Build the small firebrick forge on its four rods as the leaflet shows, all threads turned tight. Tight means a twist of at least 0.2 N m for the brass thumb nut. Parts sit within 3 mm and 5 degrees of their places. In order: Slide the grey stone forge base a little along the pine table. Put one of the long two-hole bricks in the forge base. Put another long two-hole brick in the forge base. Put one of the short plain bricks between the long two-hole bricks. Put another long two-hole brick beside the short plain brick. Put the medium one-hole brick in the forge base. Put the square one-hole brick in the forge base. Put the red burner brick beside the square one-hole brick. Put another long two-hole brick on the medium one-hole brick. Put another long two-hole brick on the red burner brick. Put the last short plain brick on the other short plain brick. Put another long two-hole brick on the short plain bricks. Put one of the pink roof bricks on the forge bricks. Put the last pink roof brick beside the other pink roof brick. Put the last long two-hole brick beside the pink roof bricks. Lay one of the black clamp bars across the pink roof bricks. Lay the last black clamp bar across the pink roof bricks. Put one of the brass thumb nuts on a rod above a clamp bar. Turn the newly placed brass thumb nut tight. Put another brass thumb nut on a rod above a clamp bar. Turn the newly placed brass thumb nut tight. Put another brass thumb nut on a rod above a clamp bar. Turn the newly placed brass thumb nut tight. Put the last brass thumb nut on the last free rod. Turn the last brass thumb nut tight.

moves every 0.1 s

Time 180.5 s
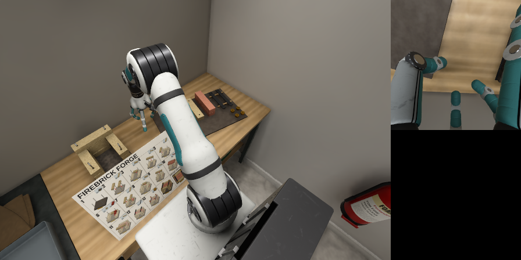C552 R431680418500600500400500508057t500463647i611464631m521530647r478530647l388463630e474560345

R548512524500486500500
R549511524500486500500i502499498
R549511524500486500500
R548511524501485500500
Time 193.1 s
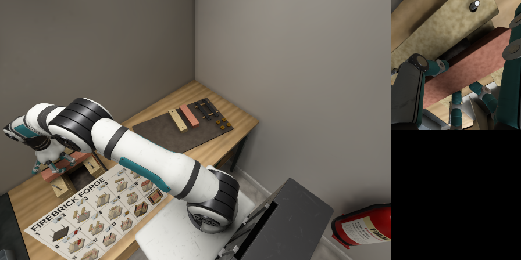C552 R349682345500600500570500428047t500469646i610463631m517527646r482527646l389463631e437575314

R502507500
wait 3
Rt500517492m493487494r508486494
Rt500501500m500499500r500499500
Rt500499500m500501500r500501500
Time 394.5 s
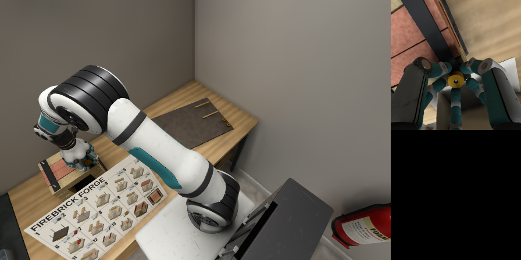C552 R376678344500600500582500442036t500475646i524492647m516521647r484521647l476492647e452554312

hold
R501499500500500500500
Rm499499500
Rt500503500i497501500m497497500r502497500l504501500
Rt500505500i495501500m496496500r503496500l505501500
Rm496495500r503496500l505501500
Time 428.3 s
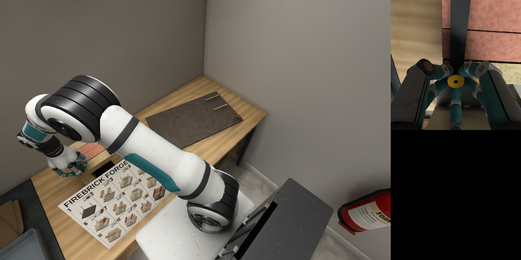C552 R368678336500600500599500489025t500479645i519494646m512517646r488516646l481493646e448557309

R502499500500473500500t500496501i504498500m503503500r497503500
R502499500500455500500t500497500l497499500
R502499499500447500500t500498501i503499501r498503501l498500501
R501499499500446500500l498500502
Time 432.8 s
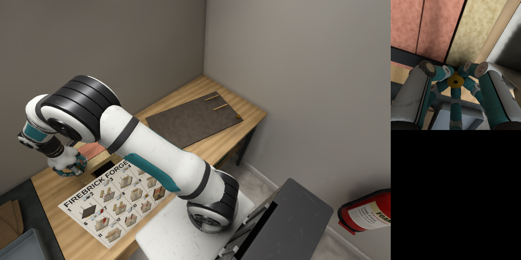C552 R368678336500600500509500400020t500482646i518495646m511514646r490514646l482495645e448557309

R501498500500554500500i485504492m490489492
R502498500500554500500
R502498500500554500500
R502498500500554500500
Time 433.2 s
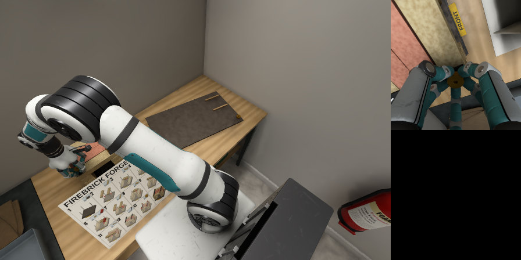C552 R368678336500600500435500424020t500482646i518495646m511514646r489514646l482495645e448557309

R502498500500554500500l515501492
R502498500500554500500
R502498500500554500500
R502498500500554500500
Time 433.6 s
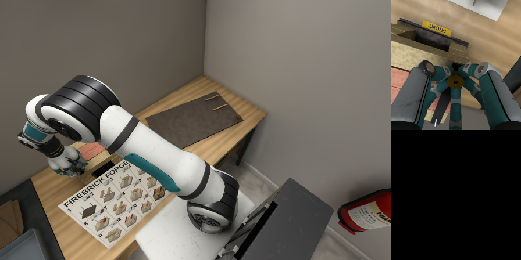C552 R368678336500600500400500493020t500482646i518495646m511514646r489514646l482495645e448557309

R502498500500554500500
R502498500500554500500
R502498500500554500500
R502498500500554500500i485503492m490490492
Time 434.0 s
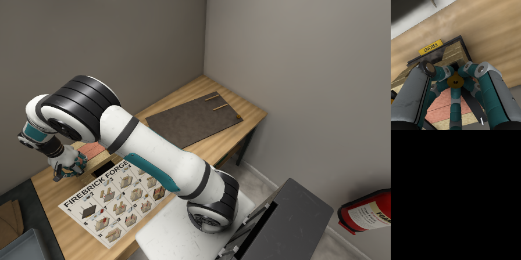C552 R368678336500600500425500566020t500482646i518495646m511514646r489514646l482495645e448557309

R502498500500553500500
R502498499500553500500
R502498499500554500500
R502498499500554500500
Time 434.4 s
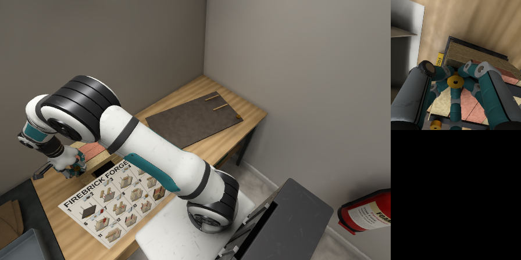C552 R368678336500600500494500600020t500482646i518495646m511514646r489514646l482495645e448557309

R502498499500554500500
R502498499500554500500i484502492m489490492l515500492
R502498499500554500500
R501498499500554500500
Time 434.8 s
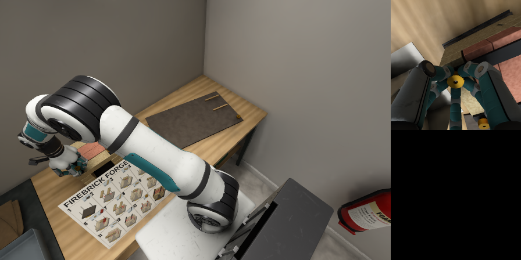C552 R368678336500600500567500574020t500482646i518495646m511514646r489514646l482494645e448557309

R501498499500554500500
R501498499501554500500
R501498499501554500500
R501498500500540500500
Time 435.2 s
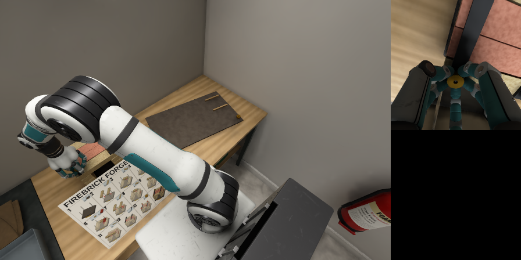C552 R368678336500600500600500504020t500482646i518495646m510514646r489514646l482494645e448557309

R501498500500519500500
Rt500510496i487501494m491492494r508490494l513500494
Rt500508496i489500495m493494495r506493495l511499495
Rr506492495l511500495
Rt500504498i494500498m496497498r503496498l505500498
Rt500500499i500501500m500499500r500499500l501500500
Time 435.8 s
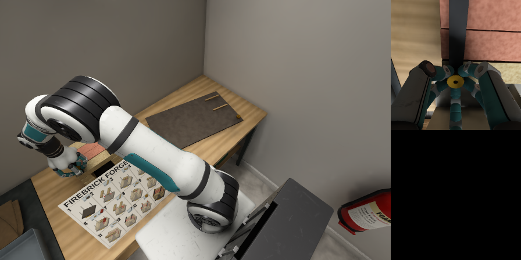C552 R368678336500600500599500487021t500481646i518494646m511515646r489515646l481494646e447557309

R501498500500499500500t500499500i501500500m501500500r500500499l500500499
Rm500500499r500500499l500500499
R501499500500499501500t500499500i500499499m500501499r500500499l499499499
R502498500500498501500t500498500i501499500r499501500l499499500
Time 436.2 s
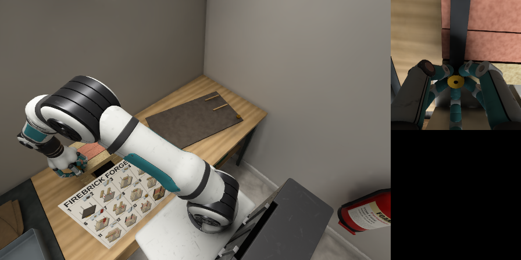C552 R368678336500600500599500489024t500480646i520494646m512516646r488516646l480494646e448557309

R502498500500484500500t500495500i505498500m503504500r497504500l495498500
R501499500499464500500i505498500m503504500r497505500
R501500500499451500500m503504501l496499501
R502499500500447500500t500498500
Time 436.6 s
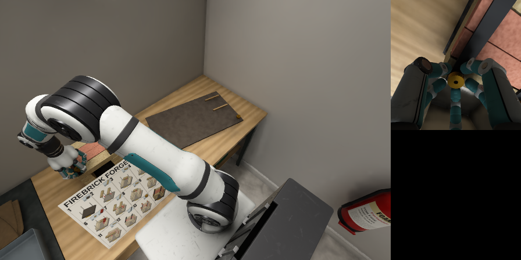C552 R368678336500600500595500532033t500475646i524493646m514520646r485520646l476492646e448557309

R502498500500446500500
R502498499500446500500
R502499500500446500500
R501499500500446500500
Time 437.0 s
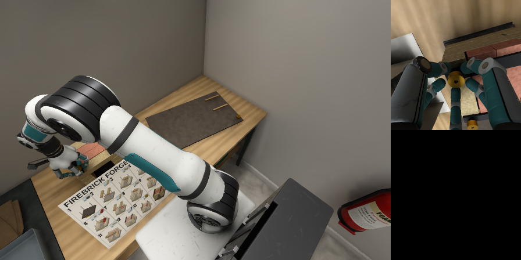C552 R368678336500600500534500594035t500474646i525492646m515520647r485521646l475492647e448557309

R501499500500447500500
R502499500499447500500
R502499500499446500500
R501499500500446500500
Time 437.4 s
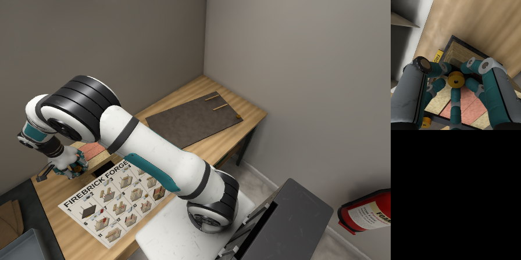C552 R368678336500600500457500590035t500474646i525492646m515520647r485521646l475492647e448557309

R501499500500446500500
R502499500500446500500
R502499500500446500500
R501499500500447500500
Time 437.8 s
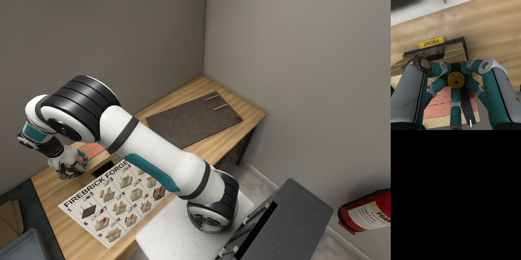C552 R368678336500600500405500532035t500474646i525492646m515520647r485521646l475492647e448557309

R501499500500447500500
R502499500499446500500
R502498500499446500500
R501498500500446500500
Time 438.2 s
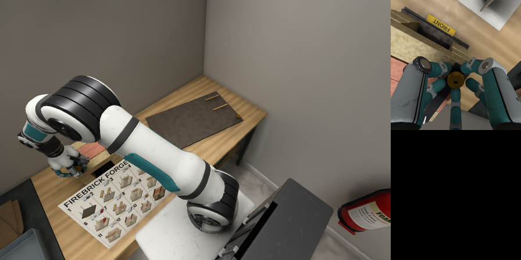C552 R368678336500600500410500456035t500474646i525492646m515520647r485521646l475492647e448557309

R501499500500446500500
R501499500500446500500
R502499500500446500500
R502498500500446501500
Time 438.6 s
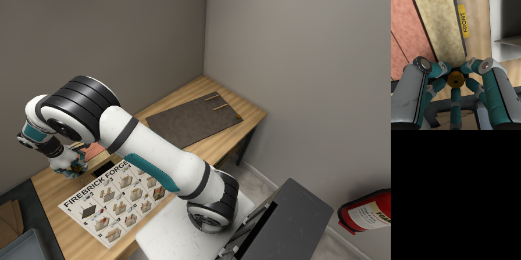C552 R368678336500600500469500405035t500474646i525492646m515520647r485521646l475492647e448557309

R502499500500447500500
R501499500500447500500
R501499500500446500500
R501499500500446500500
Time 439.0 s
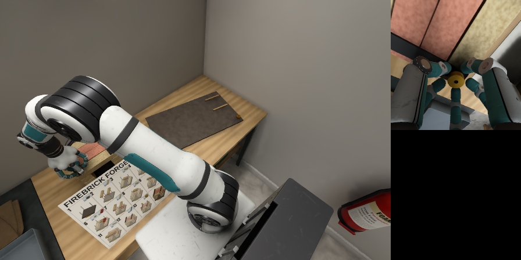C552 R368678336500600500537500407035t500474646i525492646m515520647r485521646l475492647e448557309

R502499500499446500500
R502499500499453500500
R502498500500473500500
R501498500500491501500
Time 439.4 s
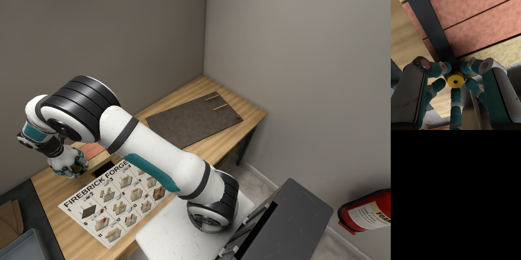C552 R368678336501600500585500448035t500474646i525492646m515520647r485521646l475492647e448557309

hold
R502499500500500500500
Rt500502500i498500500m499498500r501499500l502501500
Rt500505500i495501500m497496500r503496500l505501500
R501499500500501500500t500508500i492502500r505493500
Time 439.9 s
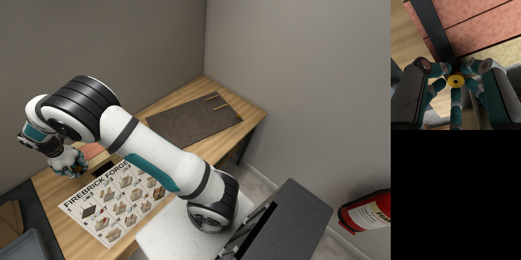C552 R368678336500600500585500448032t500476646i523492646m514519647r485520646l476493647e448557309

Rt500504500i496501500m497496500r503496500l505501500
R502499500500501500500t500504500i495502500m497496500r503496500l505502500
R502499500500501500500t500501500i498501500m498498500r501499500l503501500
R502499500500508500500t500505498i493502497m496495497r504494497l506502497
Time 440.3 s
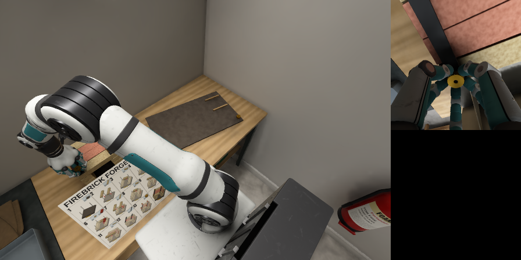C552 R368678336500600500585500447024t500480647i519494647m512516647r488516647l481494647e448557309

R502499500500528500500t500510495i488504493m493490493r508489493l511504493
R502499500500545500500t500512493i484505490m490487490r510486490l515505490
R501499500500552501500i486506491m491488491l514504491
R501498500501554500500
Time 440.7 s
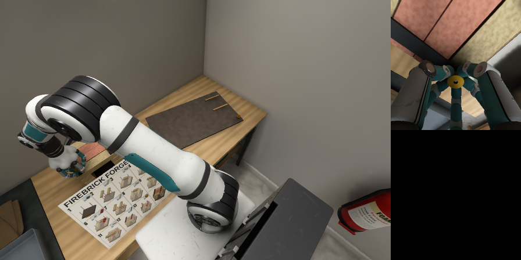C552 R368678336500600500552500415021t500481646i517493646m511514646r490515646l483495646e448557309

R501498500501554500500r508486491
R501498500500554500500i487506492m492489492r507486491
R501498500500554501500
R501498500500554500500l513503493
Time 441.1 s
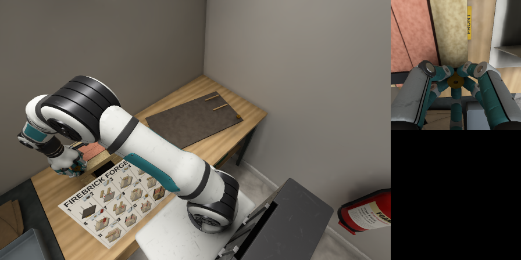C552 R368678336500600500466500406021t500481646i517494646m511514645r490515646l483495645e448557309

R501498500500554500500
R501498500500554500500
R502498500500554500500
R502498500500554500500
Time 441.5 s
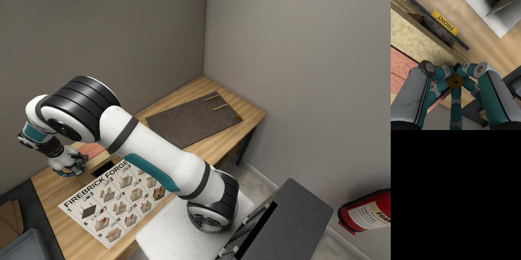C552 R368678336500600500409500458021t500481646i517494646m511514645r490515646l483494645e448557309

R502498500501554500500
R502498500501554500500i487507492m492489493r507485492l513502493
R502498500500554500500
R502498500500554501500
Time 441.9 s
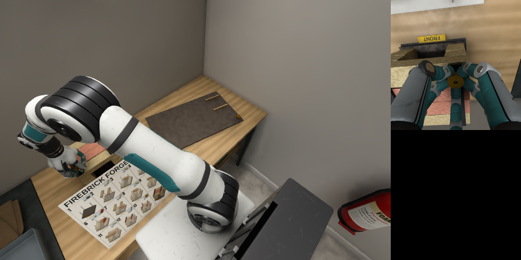C552 R368678336500600500407500536021t500481646i517494646m510515646r489515646l483494645e448557309

R502498500500554500500
R502498500500553500500
R502498500500554500500
R502498500500554500500
